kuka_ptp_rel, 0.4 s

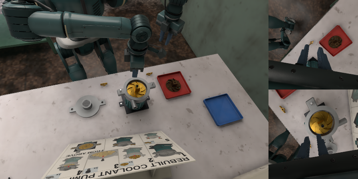R joints 115 1 -107 70 -61 85 7, 483 43 209, 0 0 -100, 83 -56 0, 20. L joints 118 60 -103 111 -73 96 -26, 408 269 216, 0 0 -100, 97 23 0, 24. Torso joints 383. Base. Camera 767 -199 705, -37 34 -86, 57 82 7

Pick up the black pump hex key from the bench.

R: PTP_REL {A1 -0.04, A2 -0.08, A3 -0.01, A4 -0.14, A5 0.00, A6 0.03, A7 -0.05}
L: PTP_REL {A1 -0.03, A2 0.01, A3 -0.02, A4 -0.06, A5 -0.02, A6 -0.02, A7 -0.08}
SET_base({forward -1.0, left -29.0, turn_left 3.24})
